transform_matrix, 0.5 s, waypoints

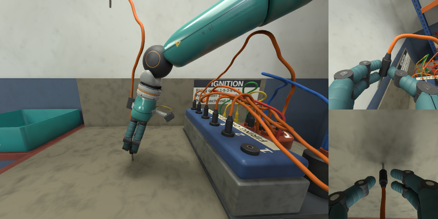R 502 61 898, 10 32 -94, -99 11 -6, 25, tips 0 -21 145, 12 20 147, -12 20 147. L 586 124 1325, 45 -89 -1, -74 -37 -56, 8, tips 0 15 145, 12 -10 146, -12 -11 146. Base. Head -4 13. Camera 201 -7 1071, 97 -7 -23, -7 -100 0
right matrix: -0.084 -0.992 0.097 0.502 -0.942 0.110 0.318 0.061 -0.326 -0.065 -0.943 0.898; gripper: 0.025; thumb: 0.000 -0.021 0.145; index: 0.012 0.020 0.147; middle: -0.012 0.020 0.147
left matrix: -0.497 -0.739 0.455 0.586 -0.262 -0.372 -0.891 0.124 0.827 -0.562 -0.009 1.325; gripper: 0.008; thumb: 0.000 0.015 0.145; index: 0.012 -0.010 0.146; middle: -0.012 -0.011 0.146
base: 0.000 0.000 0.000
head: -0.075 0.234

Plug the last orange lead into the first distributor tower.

right matrix: -0.084 -0.992 0.099 0.504 -0.941 0.111 0.318 0.069 -0.327 -0.066 -0.943 0.893; thumb: 0.000 -0.022 0.145; middle: -0.012 0.021 0.147
left matrix: -0.496 -0.740 0.455 0.586 -0.261 -0.372 -0.891 0.124 0.828 -0.561 -0.009 1.325; gripper: 0.000; thumb: 0.000 0.001 0.140; index: 0.012 0.000 0.142; middle: -0.012 -0.001 0.142
